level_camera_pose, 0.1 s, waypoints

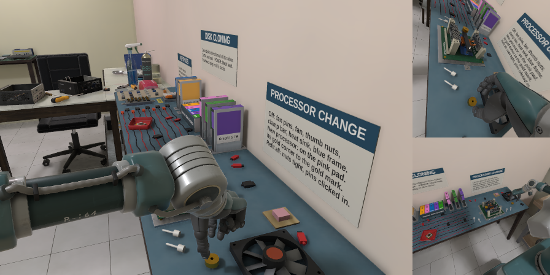R 4 373 419, 0 100 0, 38 0 93, 35, tips 15 22 124, 24 72 125, 6 72 125, -10 40 66, -21 39 59. Base. Camera 429, 0 38 92, 100 1 0
R501593355500600500538500593035t500500500i500500500m500500500r500500500l500500500 B500500500

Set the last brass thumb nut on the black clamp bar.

R501595354500600500537500593035
